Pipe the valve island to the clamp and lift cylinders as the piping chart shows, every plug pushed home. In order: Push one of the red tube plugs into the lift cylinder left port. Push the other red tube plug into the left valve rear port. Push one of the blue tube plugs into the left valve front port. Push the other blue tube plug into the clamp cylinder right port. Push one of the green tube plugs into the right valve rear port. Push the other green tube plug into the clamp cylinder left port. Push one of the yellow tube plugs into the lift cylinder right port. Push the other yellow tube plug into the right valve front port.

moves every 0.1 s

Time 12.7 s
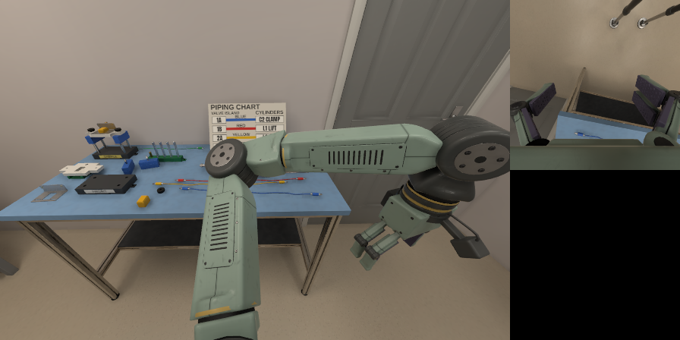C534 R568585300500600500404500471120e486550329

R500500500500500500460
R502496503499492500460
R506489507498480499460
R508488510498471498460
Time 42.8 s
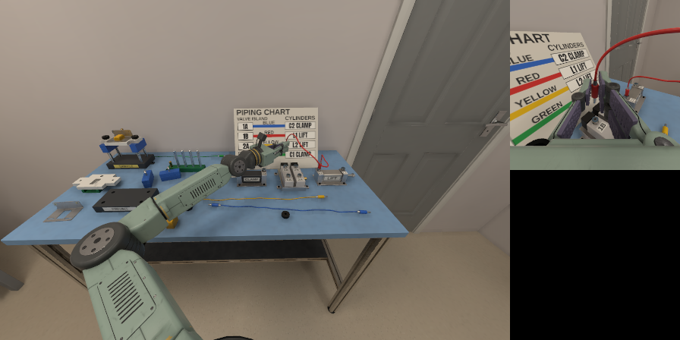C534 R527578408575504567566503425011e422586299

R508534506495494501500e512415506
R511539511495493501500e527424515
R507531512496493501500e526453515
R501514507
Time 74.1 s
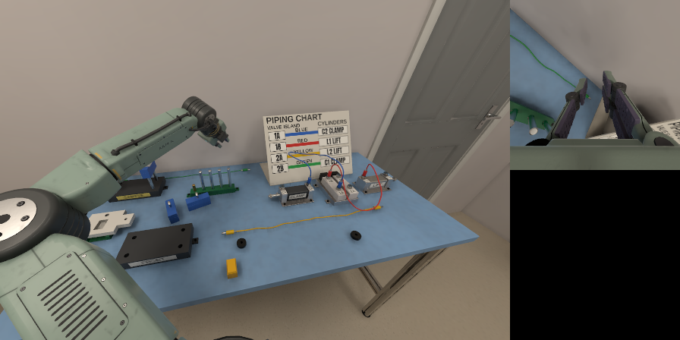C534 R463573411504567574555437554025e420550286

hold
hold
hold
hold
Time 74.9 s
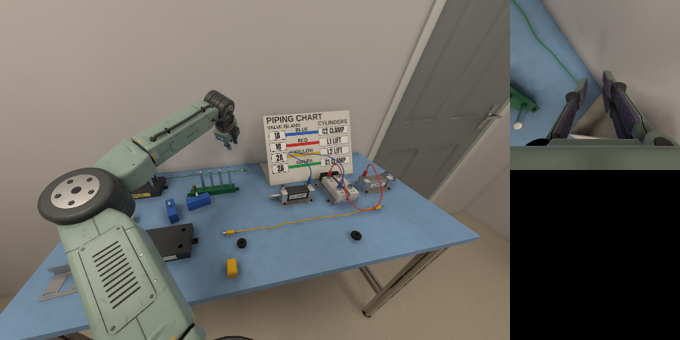C534 R472580417499581559534445576025e430551301

R519527511481479489500
R516529509481479489500
R513533508481479489500
R511534507482479489500
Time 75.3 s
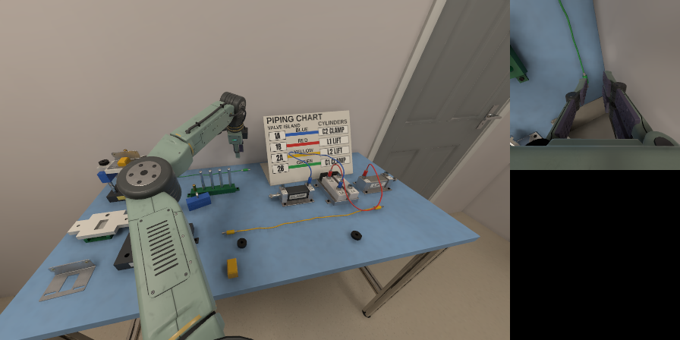C534 R479593421499594534499466594025e446555316

R510539507483480489500e537517527
R510541506484482491500e537518522
R507529503490489494500
R503511501
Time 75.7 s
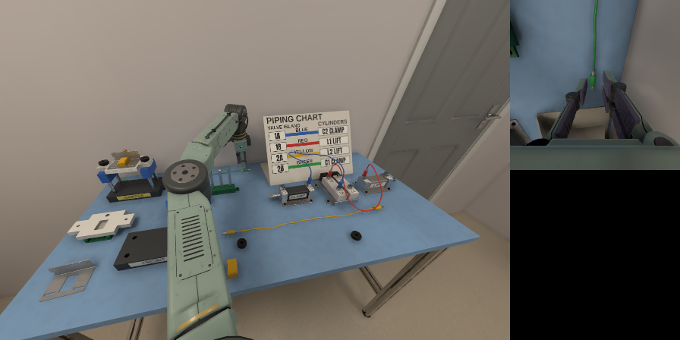C534 R482606423505598516477485596025e460562325

R499499500500499500500
hold
hold
R499500500
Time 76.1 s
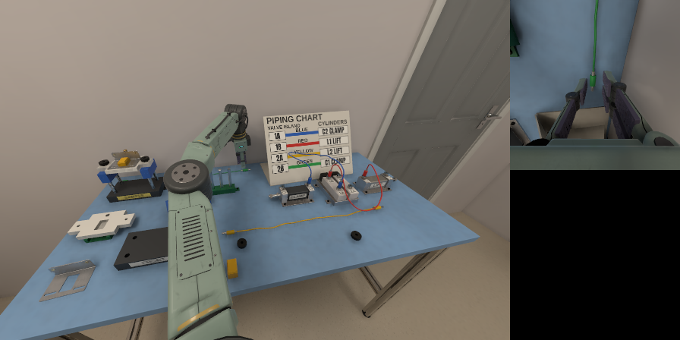C534 R482606423505599516476485596025e460562326

hold
R499503500501502500492
R499510501501504500500
R499515501501504500500
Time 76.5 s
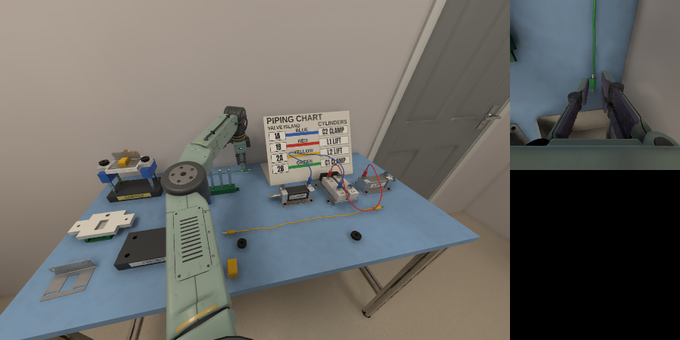C534 R482609423505598517479484597018e459563325

R500517501
R500516500
R499513500
R499507500
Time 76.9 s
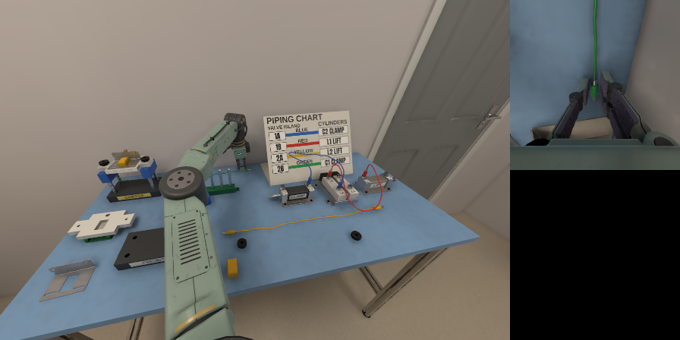C534 R481615423506598518480484597017e457567325

R500503500
hold
R501500500500500500482
hold
hold
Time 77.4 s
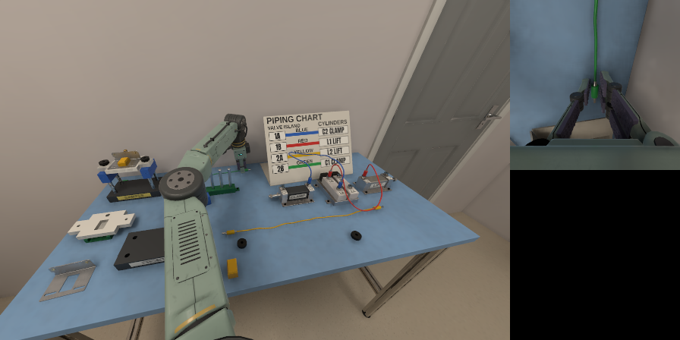C534 R482615423506598518480484597013e457567325

hold
hold
hold
hold
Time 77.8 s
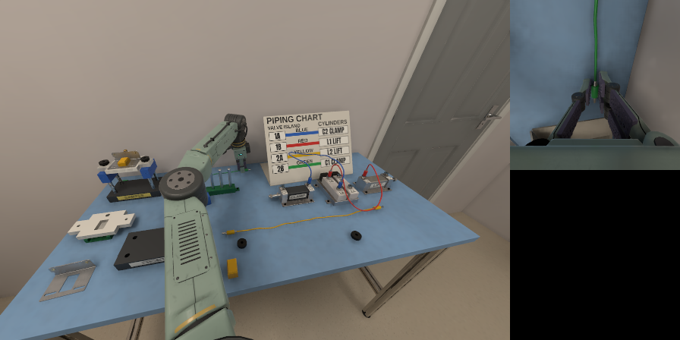C534 R482615423506598518480484597011e457567325

hold
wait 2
R501473500500501503500
R502446499501503506500e517468500
R505432498503506512500
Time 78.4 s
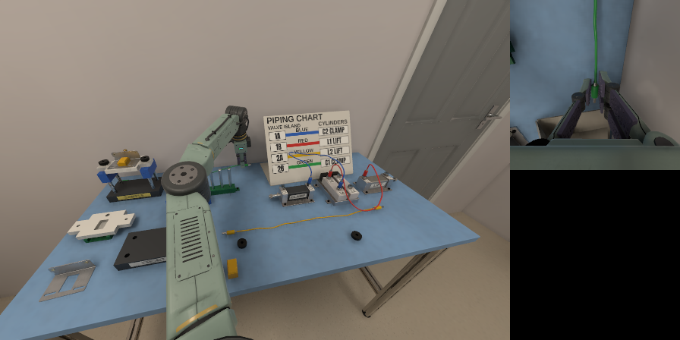C534 R482604423502598518483483597011e460561325

R508434498505508517500
R513438497506510520500
R518440493507510522500e520464492
R528446483506509520500e514466488
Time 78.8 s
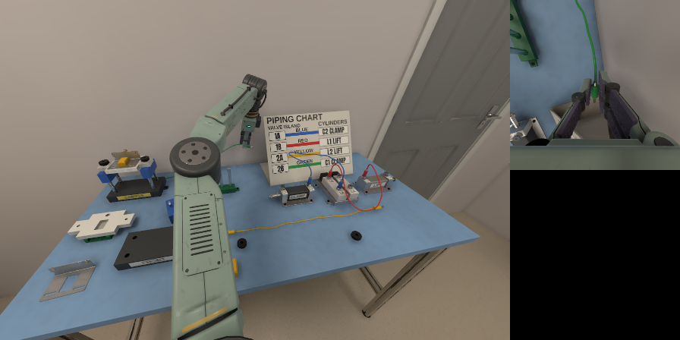C534 R487577421479594528502472596011e469546323

R537458474504507516500e509476490
R547473471503506512500e510484494
R553486472503506511500
R560493477503507514500
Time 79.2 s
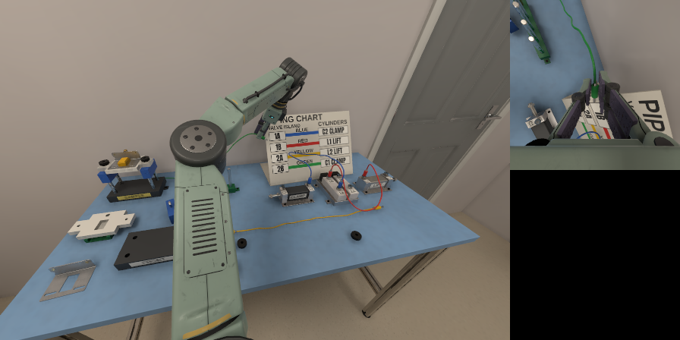C534 R506564410464586536518468593011e474537320

R564496484504508517500
R564499491505509518500e551496504
R565500494506510519500e555499502
R564500495507510520500e558504501
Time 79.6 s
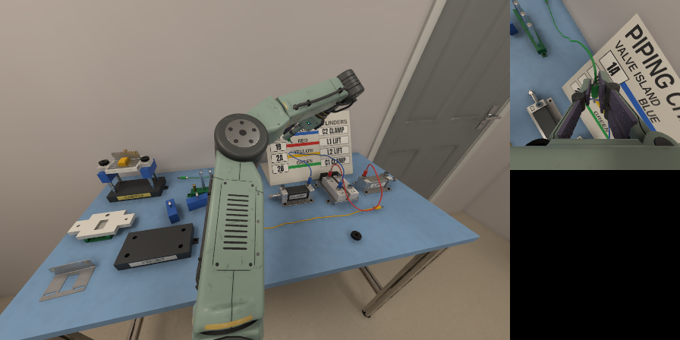C534 R533563405448571547538469587011e494536322

R565502496507511521500e561509499
R565506496507511522500e562514496
R563509494507511521500e558518494
R563514490507512522500e555521492
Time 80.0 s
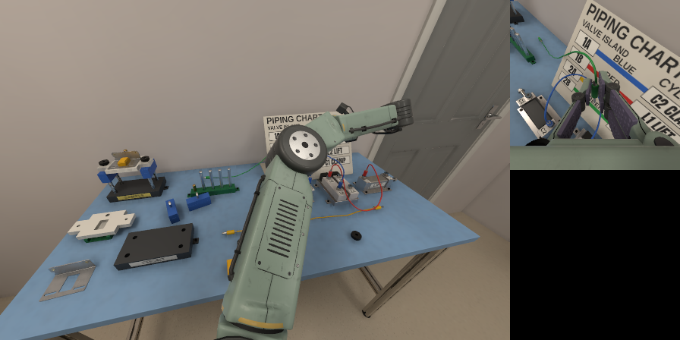C534 R560565403438548562559477578011e520541321

R559520487507512522500e549523491
R553531482507511522500e540525491
R542539479507510520500e530523493
R532547481506509517500
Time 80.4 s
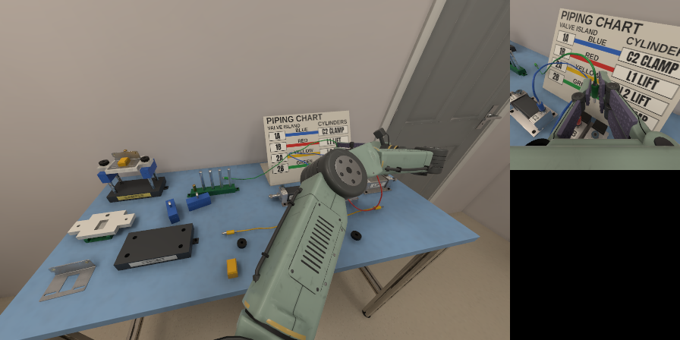C534 R582577396437521575575491565011e537551317

R525549484504508515500
R513533491502505509500
R504512497
R500500500500500500500
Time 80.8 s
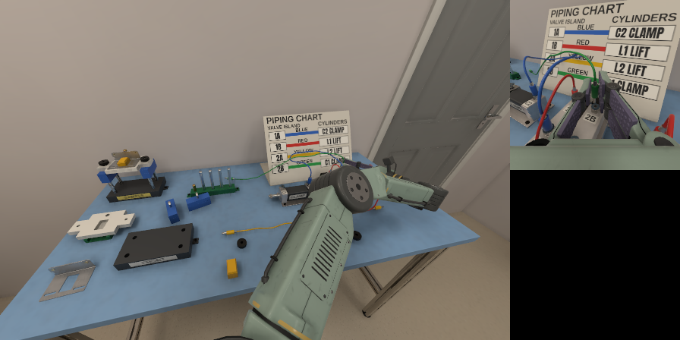C534 R589591392441509580581500559011e542559317

hold
hold
hold
hold
hold
